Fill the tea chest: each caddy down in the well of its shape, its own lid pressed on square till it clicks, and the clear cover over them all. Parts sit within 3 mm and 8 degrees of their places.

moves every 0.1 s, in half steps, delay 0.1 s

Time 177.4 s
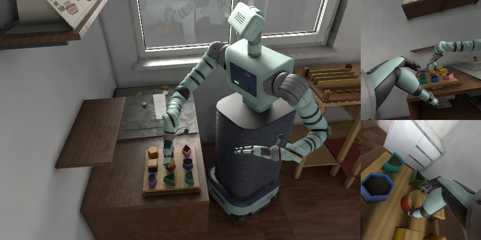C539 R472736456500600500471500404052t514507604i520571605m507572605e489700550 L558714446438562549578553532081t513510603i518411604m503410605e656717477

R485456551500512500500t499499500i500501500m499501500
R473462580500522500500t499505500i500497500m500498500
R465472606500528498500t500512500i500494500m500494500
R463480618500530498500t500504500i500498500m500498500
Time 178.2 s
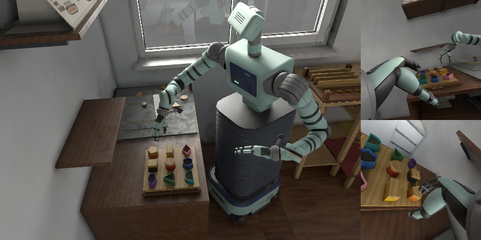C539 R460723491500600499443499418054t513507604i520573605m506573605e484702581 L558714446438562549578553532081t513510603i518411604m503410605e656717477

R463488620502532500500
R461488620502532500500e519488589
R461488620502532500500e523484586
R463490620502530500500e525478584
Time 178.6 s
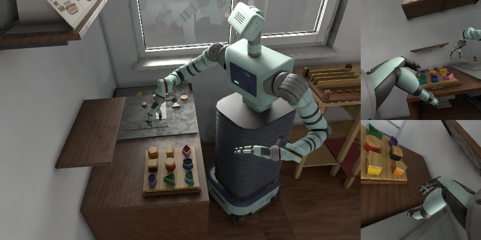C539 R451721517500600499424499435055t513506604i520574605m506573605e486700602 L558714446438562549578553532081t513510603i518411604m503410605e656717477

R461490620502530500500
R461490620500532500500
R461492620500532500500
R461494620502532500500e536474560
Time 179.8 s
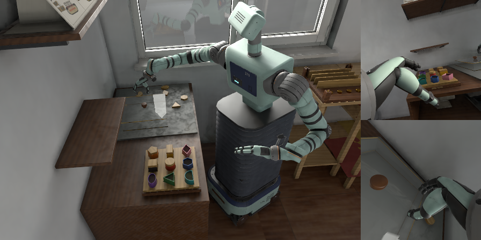C539 R424724595500600499400500500055t513506604i520574605m506573605e507687639 L558714446438562549578553532081t513510603i518411604m503410605e656716477

R465540610502528500500
R470544598502526502500
R475544583502522502500
R482540559502516502500
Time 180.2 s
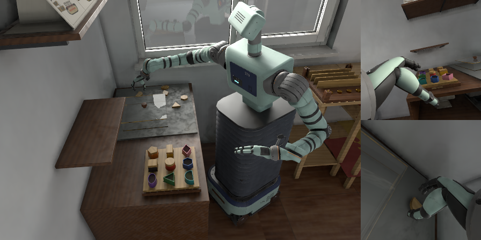C539 R415733619501600499402501521055t513506604i520574605m506573605e508689639 L558714446438562549578553532081t513510603i518411604m503410605e656716477

R492536532502510502500
R499524512
R502510504
hold
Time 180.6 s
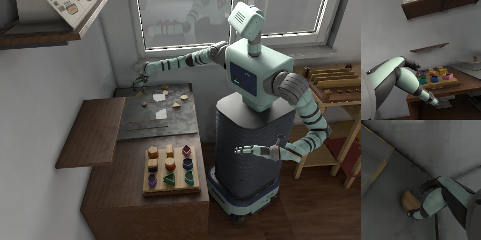C539 R412741627500600500404500529055t513506604i520574605m506573605e507692636 L558714446438562549578553532081t513510603i518411604m503410605e656716477

hold
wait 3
R504496498
R504494496
hold
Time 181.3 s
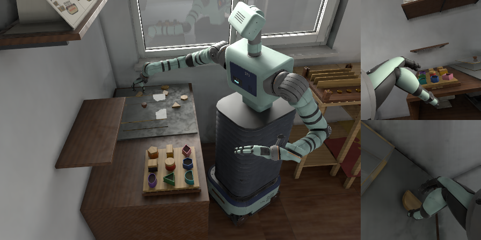C539 R413742627500600500404500529055t513506604i520574605m506573605e508692636 L558714446438562549578553532081t513510603i518411604m503410605e656716477

hold
hold
R502502500
R500510500
R500514500500502500500
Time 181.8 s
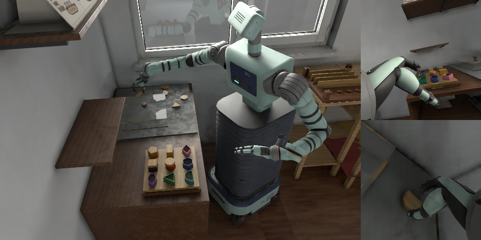C539 R413742627500600500404500529055t513506604i520574605m506573605e508692636 L558714446438562549578553532081t513510603i518411604m503410605e656716477

R502516500
R502514500
R502512500t500504500i500497500m500497500
R502508500t500509500i500491500m500492500
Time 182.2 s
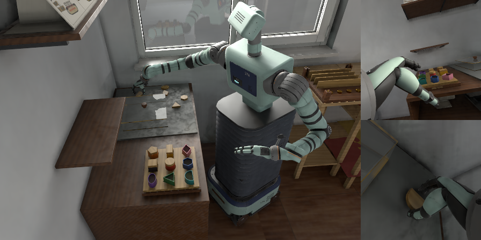C539 R412746627500600500404500529055t513506604i520574605m506573605e507694635 L558714446438562549578553532081t513510603i518411604m503410605e656716477

Rt500513500i500487500m500488500
R502498498t500512500i500488500m500488500
Rt500502500i500499500m500499500
Rt501515497i499494499m499495498
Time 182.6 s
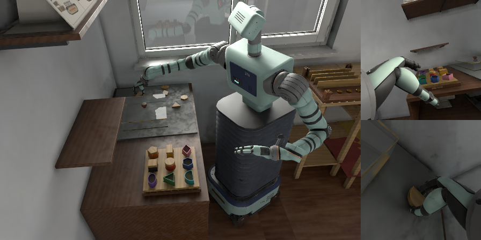C539 R412748627500600500404500530036t513515604i520563605m506563605e507695634 L558714446438562549578553532081t513510603i518411604m503410605e656716477

Rt503530491i499487497m499488496
R502494500t504536486i499482495m499483494
R506476496500496500500
R511456487500490500500t504536485i498479494m500480493
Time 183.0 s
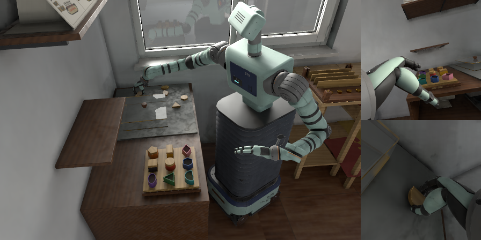C539 R413747627500600500404500529033t513518604i520563605m505564605e507695634 L558714446438562549578553532081t513510603i518411604m503410605e656716477

R520440469500478500500
R531430450500464500500m499480493
R542424434500450500500
R547424425500442500500e520464531
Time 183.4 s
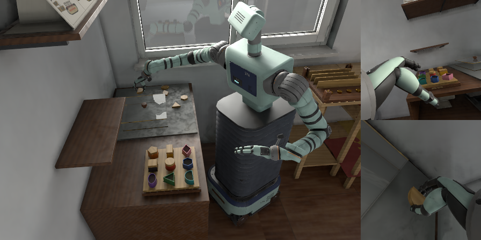C539 R418734619500600501400500508032t513518604i520562605m506563605e510689640 L558714446438562549578553532081t513510603i518411604m503410605e656716477

R549444419498438498500e515476521
R549468419498438498500t504535486i498481495m499482494
R549478421498438498500
R549482421498438498500
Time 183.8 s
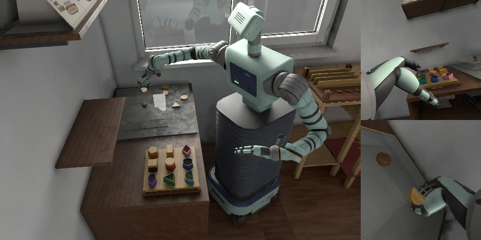C539 R428724601499600501407500463032t513517604i520562605m505563605e514684645 L558714446438562549578553532081t513510603i518411604m503410605e656717477

R549486419498438500500t504534487i498482495
R549488419498440500500t504533487m500483494e489504491
R551488419498438498500e481506487
R551488421498438498500t503533487e475504484
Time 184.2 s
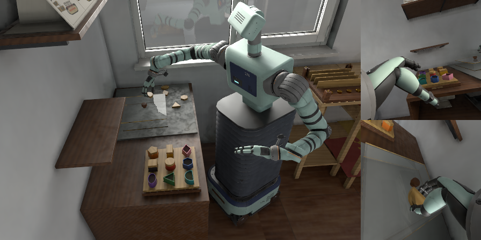C539 R439722583499600501434500425032t513517604i520562605m505563605e513683645 L558714446438562549578553532081t513510603i518411604m503410605e656717477

R549488421498438500500e469504480
R549488419498438500500e462504474
R549490419500438500500e456506467
R549490419500438498500e454508463
